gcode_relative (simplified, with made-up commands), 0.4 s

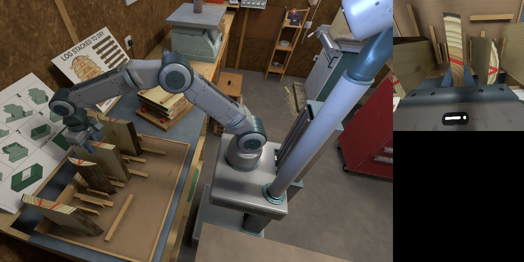R 652 189 242, -1 0 -100, 0 100 0, 22. Base. Camera 160 547 844, 14 -67 -73, -97 -23 2

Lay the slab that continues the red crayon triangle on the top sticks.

G91 G1 X-31.2 Y-20.3 Z50.3 A7.5 B-0.1 C-7.7 S0.3
